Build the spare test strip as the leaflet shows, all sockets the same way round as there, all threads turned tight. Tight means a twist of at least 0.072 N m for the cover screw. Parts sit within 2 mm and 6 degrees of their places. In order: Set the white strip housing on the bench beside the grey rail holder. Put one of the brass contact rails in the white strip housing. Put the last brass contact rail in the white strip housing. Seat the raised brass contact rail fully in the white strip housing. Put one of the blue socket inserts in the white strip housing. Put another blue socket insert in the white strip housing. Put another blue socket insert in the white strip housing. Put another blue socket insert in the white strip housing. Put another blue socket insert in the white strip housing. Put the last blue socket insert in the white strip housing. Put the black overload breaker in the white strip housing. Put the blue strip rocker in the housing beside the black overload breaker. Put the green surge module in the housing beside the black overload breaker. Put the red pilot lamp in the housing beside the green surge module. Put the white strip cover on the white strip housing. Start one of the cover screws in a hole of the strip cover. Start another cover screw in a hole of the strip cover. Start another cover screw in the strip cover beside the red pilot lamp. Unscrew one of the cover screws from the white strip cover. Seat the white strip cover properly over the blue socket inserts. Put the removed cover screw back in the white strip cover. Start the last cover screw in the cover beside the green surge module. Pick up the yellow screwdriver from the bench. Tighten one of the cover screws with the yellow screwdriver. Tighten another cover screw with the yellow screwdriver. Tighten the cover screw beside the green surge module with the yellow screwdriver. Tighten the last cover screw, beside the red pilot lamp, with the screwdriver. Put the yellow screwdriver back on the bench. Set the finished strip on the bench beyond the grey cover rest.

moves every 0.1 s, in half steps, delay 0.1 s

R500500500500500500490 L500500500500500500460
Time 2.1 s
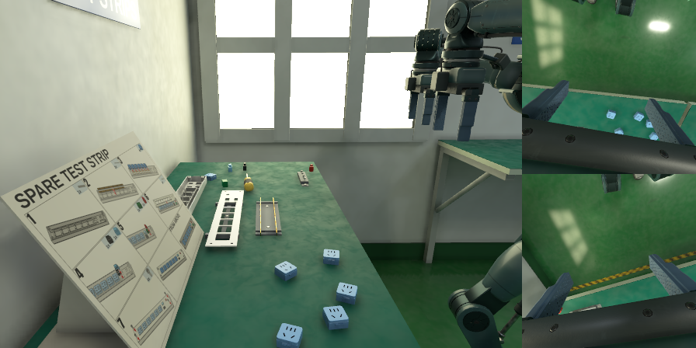C517 R617537498500600499490499400110e655494561 L598534422500600500491500400110e618484350

R495504504500506500500 L495506497500496500460
R489510512500514500500 L487518490500488500460
R477522525500526500500 L472538479500476500460
R464534538500540500500 L457558468500464500461
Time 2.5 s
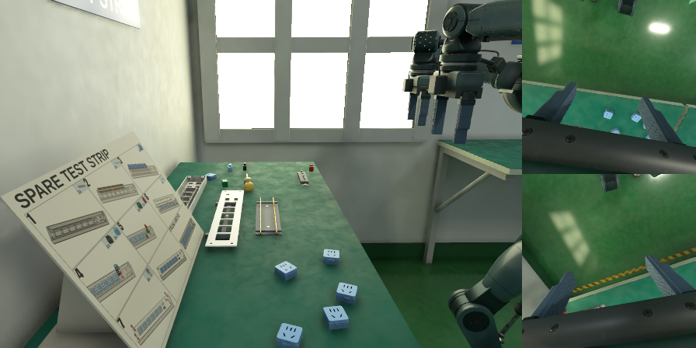C517 R615539500500600499483499401100e655494562 L596536421500600500497500400084e618485349

R451546554500556500500 L444576458500452500500
R439558567500572500500 L433588452500442500500
R431564574498580501500 L429594447500438500500
R428566576500582503500e500518503 L429596447500440500500e500538487
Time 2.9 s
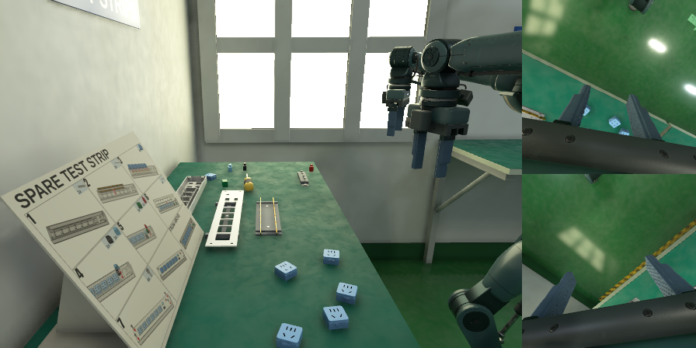C517 R604550513501600499441499420100e657499564 L584554411500600500535500406050e618493345

R428568579501584502500 L428596446501438502500
R428566579501584502500 L428594449501438502500
R427566578501584502500 L433590452500442500500
R425566579501584502500 L440580457498450501500
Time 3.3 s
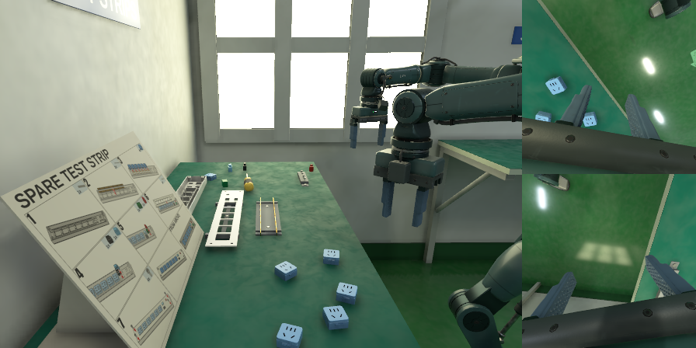C517 R588565530500600499404500470100e655504563 L568575399501600500573500432050e617502343

R428566576501582502500 L453560466498462501500
R430564575501582502500 L469538479501474502500
R436556567500574503500 L484520490501486502500
R444548555500562503500
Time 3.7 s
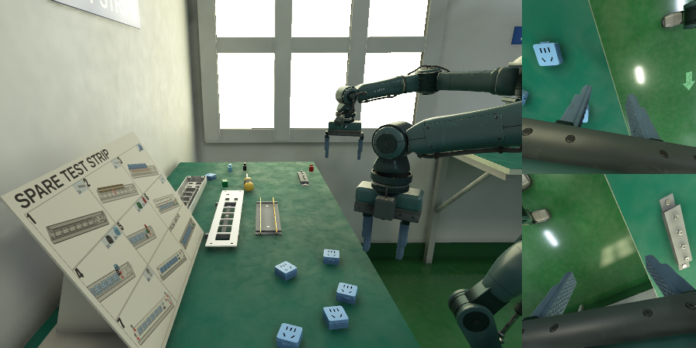C517 R573579547501600500405501531100e647510558 L560586393500600500588500453050e615509346

R459534538501544502500
R471522525501530502500
R483510511501516502500
R493504504
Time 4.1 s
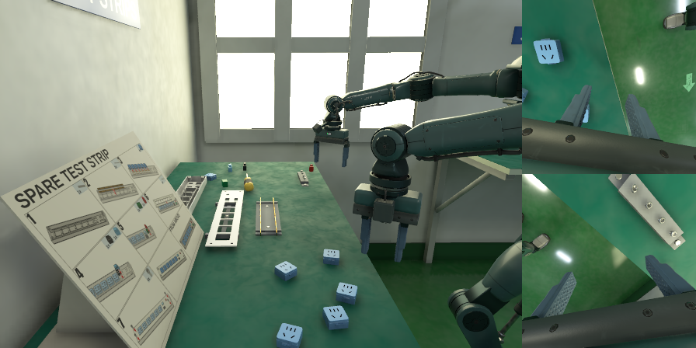C517 R566586555500600500419500559100e639515550 L559587393500600500589500453050e615510346

hold
hold
hold
B502499502
B505495507
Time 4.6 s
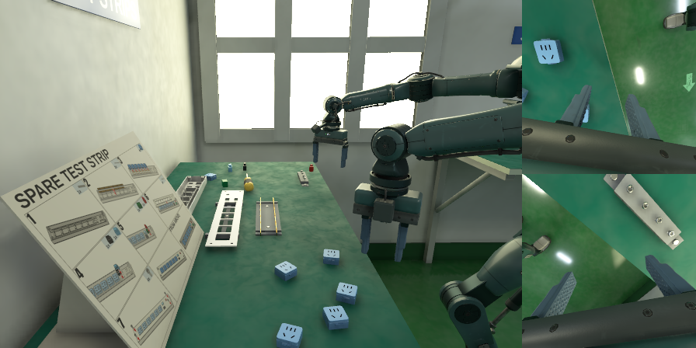C517 R565586555500600500419500559100e638516549 L559587393500600500588500453050e615510346

B511490514
B517486522
B523482528
L497502500 B527478534
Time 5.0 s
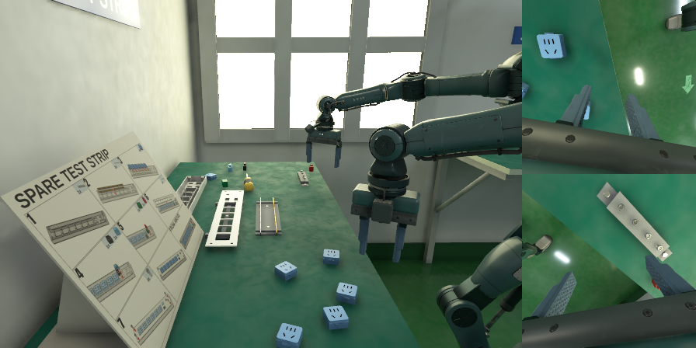C517 R557586554500600500417500556100e630516551 L558586391500600500590500457050e615510347

B532474539
B536471545
B539469549
B541467552
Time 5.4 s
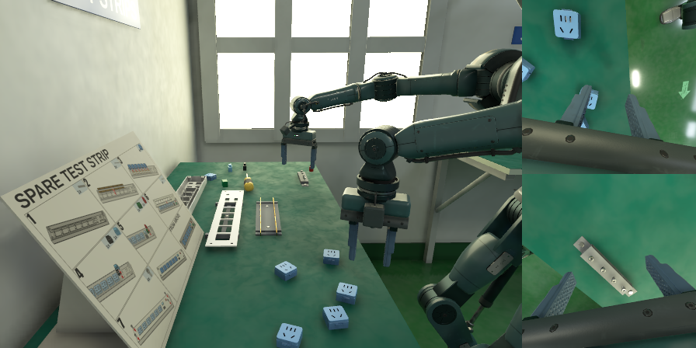C517 R532586548500600500411500546100e605516553 L551587387500600500595500468050e613510349

B543466553
B545465555
B545465556
R500500500 B544466555
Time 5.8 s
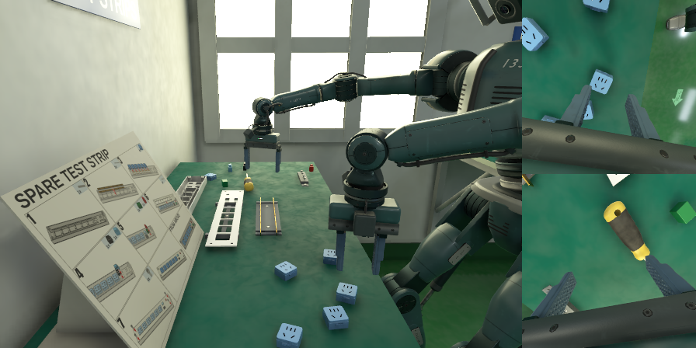C517 R499586535500600500405500531100e570516552 L544587379500600500599500483050e611510352

B543467553
B541468551
B538470548
B535472543
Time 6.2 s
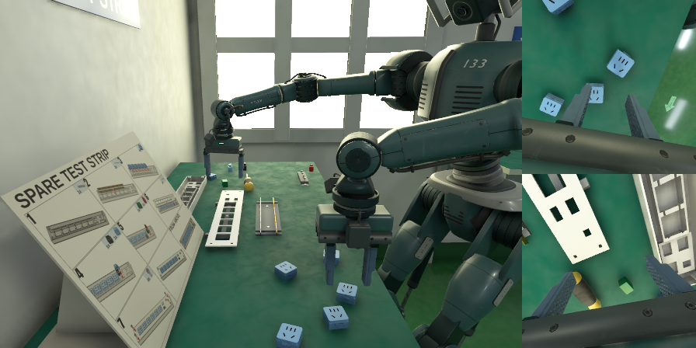C517 R468586517500600500401500515100e535516545 L538587370500600500600500500050e608510355

B530475538
B526479533
B521483527
B515487520
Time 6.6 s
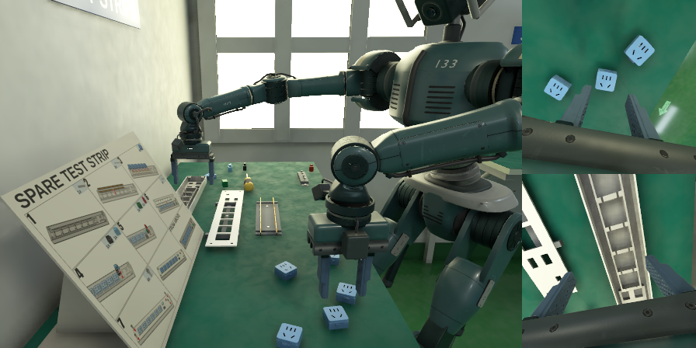C517 R447587500500600500400500503100e511516537 L534587363500600500599500512050e606510356

B510492513
B505496506
hold
hold
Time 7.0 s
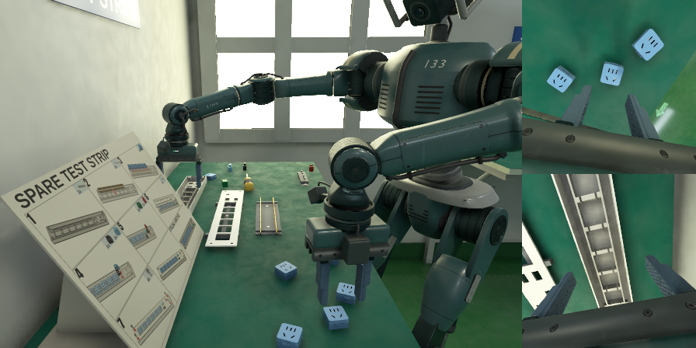C517 R441586494500600500400500499100e502516533 L533587360500600500599500516050e605510357

R505506512 L501504510
R508512525500502500500 L499512517500502500500
R509516532500504500500 L498514523
R509514529 L498512523500502500500
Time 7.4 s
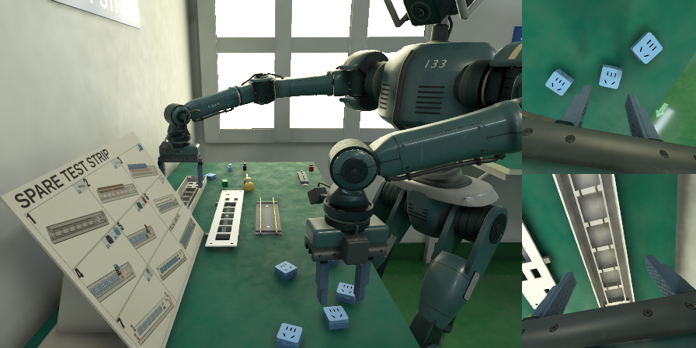C517 R442588496500600500400500499100e503516536 L533588362500600500599500515050e605510357

R506508516
hold
L500500500
hold
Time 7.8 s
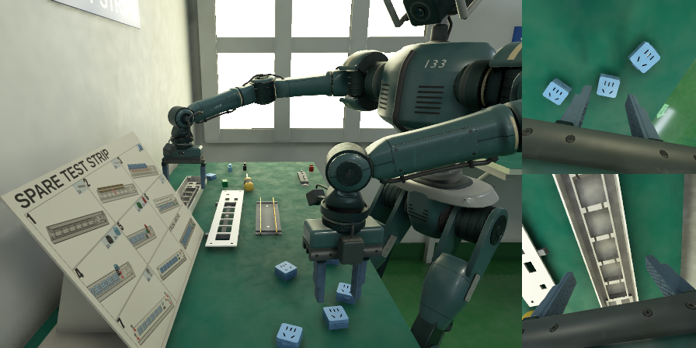C517 R443589500500600500400500500100e503517540 L533590365500600500599500514050e604511357

hold
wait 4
R500510500
R500522500
R500534500499500498500
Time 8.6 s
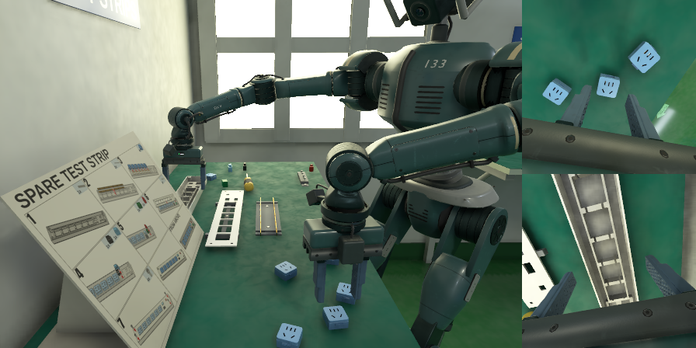C517 R443591500500600500400500500100e503517540 L533590365500600500599500514050e604511357

R501542502
R500536503
R500528503
R500514500
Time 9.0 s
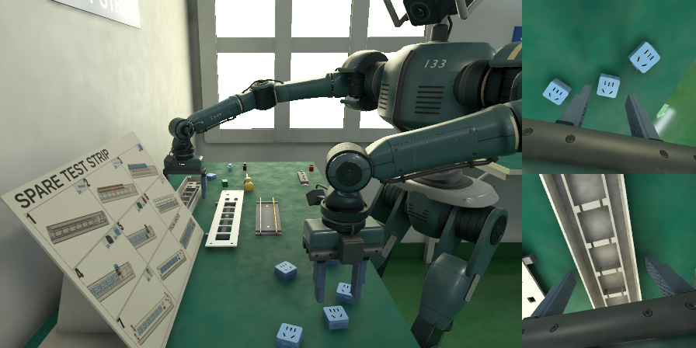C517 R443599501500600500400500501100e503521538 L533590365500600500599500514050e604511357

hold
hold
R500500500500500500460
R500500500500500500460
R500500500500500500460
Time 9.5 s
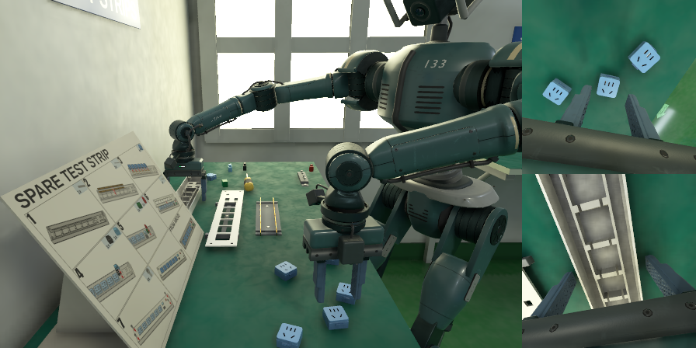C517 R443600501500600500400500500097e504522537 L533590365500600500599500514050e604511357

R500500500500500500460
R500500500500500500460
R500500500500500500460
R500500500500500500490
